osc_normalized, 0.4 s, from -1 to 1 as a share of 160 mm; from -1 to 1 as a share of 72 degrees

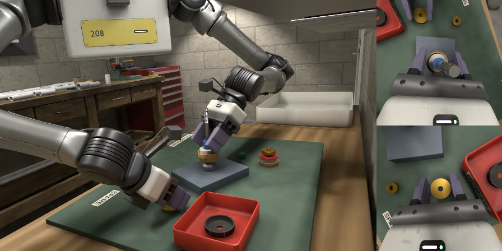R 441 9 36, -23 67 -71, 95 32 0, 43. L 360 123 106, 10 -70 -71, -99 -15 0, 52. Base. Camera 920 -123 306, -91 33 -25, 36 93 -8

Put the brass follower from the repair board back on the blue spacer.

[-0.011, 0.018, 0.305, 0.000, 0.000, 0.000, 0.21, -0.036, 0.271, 0.074, 0.000, 0.000, 0.003, -0.11, 0.000, 0.000, 0.000]
